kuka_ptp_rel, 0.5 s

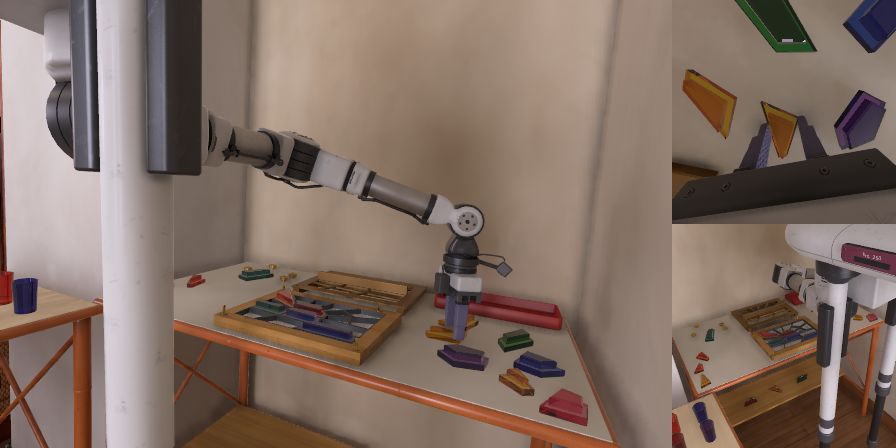R joints 6 91 108 78 85 72 -14, 671 -410 24, 0 0 -100, -94 -35 0, 37. Torso joints 638. Base. Camera -113 -375 297, 96 28 -10, 29 -96 6

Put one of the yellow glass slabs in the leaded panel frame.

PTP_REL {A1 0.04, A2 -0.04, A3 0.03, A4 -0.07, A5 -0.01, A6 -0.02, A7 0.02}
GRIP(0.0)
